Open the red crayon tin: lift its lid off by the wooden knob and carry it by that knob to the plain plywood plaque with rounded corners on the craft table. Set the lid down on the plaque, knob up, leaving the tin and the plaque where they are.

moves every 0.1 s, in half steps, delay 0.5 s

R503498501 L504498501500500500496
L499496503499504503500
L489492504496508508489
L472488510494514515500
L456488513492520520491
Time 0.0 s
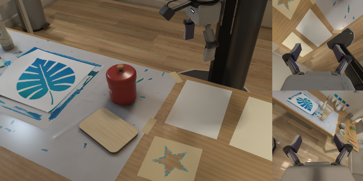C541 R415587584473546415410458506096e469494639 L537599410500600500470500595096e608515392

L440486516491526522500
L428486518489530523491
L420488521491530522500
L417492524494532521491
L414494527496534520500
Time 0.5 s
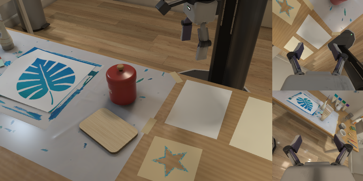C541 R416587584473546415410458506096e469494639 L532598411493600497477501597082e603508392

L417498528498534520491
L419502528502536518500
L427506527505536515500
L436510524508536510500
L447514518509536508500
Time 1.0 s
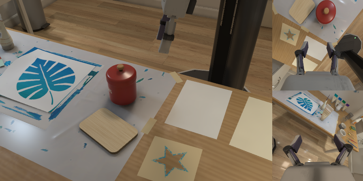C541 R415588584473546415410458506096e469494639 L513597416475597494502507600059e574483399

L460514507508536504500
L479516494506530500500
Re496504493 L493514485505526496500e479522501
L501512478503520495500e494522496
L508516478500516494500
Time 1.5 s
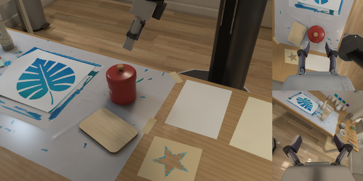C541 R415587584473546415410458506096e469494639 L493599423464593506532506594050e549477411

L507506483498510494500
L507504489499506496500
L504500494
hold
L504498499
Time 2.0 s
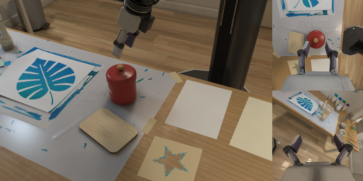C541 R415588584473546415410458506096e469494639 L489604421470593518553501585050e541481413

hold
hold
hold
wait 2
L504496501
L506494500
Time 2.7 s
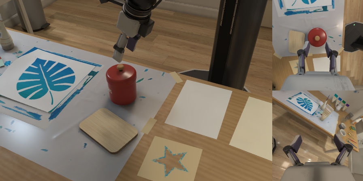C541 R415587584473546415410458506096e469494639 L489605419472594519557500582050e541483413

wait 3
L497518503
L490536508
L486548509
L484550510
L488542508
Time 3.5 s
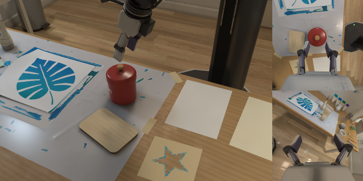C541 R415587584473546415410458506096e469494639 L490604419472594519557500582050e541483412

L494528506
L499512503
hold
hold
L503500501500500500465
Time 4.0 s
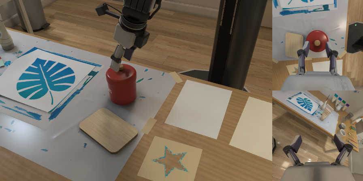C541 R415588584473546415409458506096e469494639 L486615421473594519557500582050e532490416

hold
hold
hold
hold
hold
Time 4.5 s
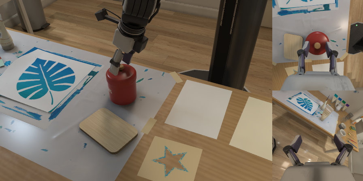C541 R415587584473546415410458506096e469494639 L486617421472594519557500582050e529493417

L503496501
L503488501
L503476501
L503462501
L503452501
L503456501
L502468499
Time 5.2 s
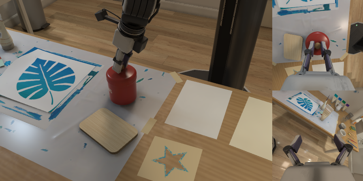C541 R415587584473546415410458506096e469494639 L486618421473594519557500582020e529493417

L502482499
hold
hold
L496494482500494500500
L492492463500484500500
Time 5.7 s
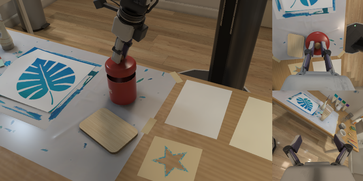C541 R415587584473546415410458506096e469494639 L486609422472594519557500582020e534485416

L485494437500474500500
L482498422500466500500
L479508412500462500500
L479522414498460501500
L480540422498460501500
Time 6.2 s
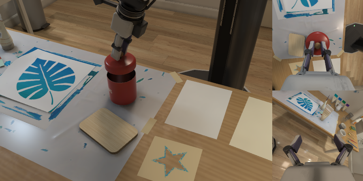C541 R415588584473546415409458506096e469494639 L485606420472594518556500583020e535484416

L483554432498458501500
L486568446496460501500
L490576459496460501500
L495576474498464501500
L499568485498470501500
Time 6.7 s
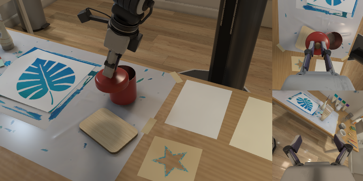C541 R415587584473546415410458506096e469494639 L480608401469594511530499595020e537490412

L500552494499476503500
L502534499499484503500
L503518503498492501500
L503508503500496500500
L503504501
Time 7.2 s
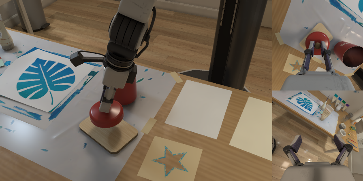C541 R415587584473546415410458506096e469494639 L476625388467595499495499600020e529507414

hold
hold
hold
hold
hold
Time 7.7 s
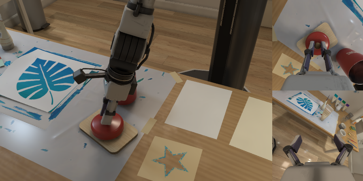C541 R415587584473546415410458506096e469494639 L476634387467594494483500598020e525515416

L503498503
hold
hold
hold
L503500501500500500530
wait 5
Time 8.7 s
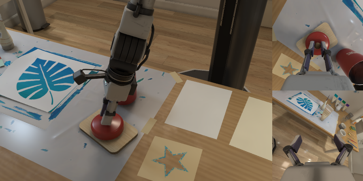C541 R415587584473546415410458506096e469494639 L476634387467594494482500598020e525515416

L505488503498500501515
L508470504
R503498501 L512442504500500500530
L518416504
L520404504500500500517
L518408502
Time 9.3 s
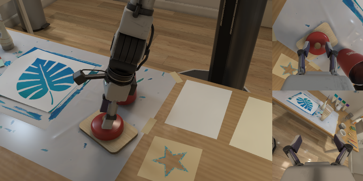C541 R415587584473546415410458506096e469494639 L476634387467594494482500598050e525515416

L513424502
L511450501
L507474502
hold
hold
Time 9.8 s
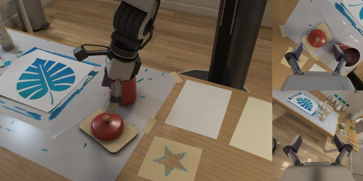C541 R415587584473546415410458506096e469494639 L479616388467594494482500598095e533500412

L504496501
hold
hold
hold
hold
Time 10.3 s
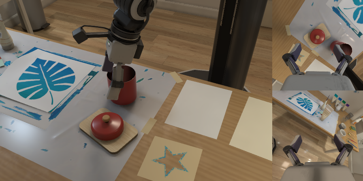C541 R415588584473546415409458506096e469494639 L480608388467594494482500598096e539491410

hold
hold
hold
hold
hold
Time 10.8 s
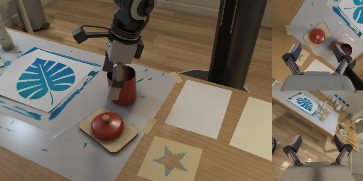C541 R415587584473546415410458506096e469494639 L481607388467594494482500598096e539491410

hold
hold
hold
hold
hold
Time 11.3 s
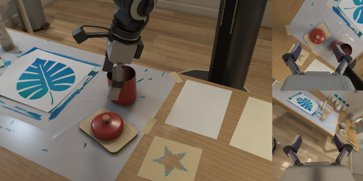C541 R415587584473546415410458506096e469494639 L480607388467594494482500598096e539491410

done
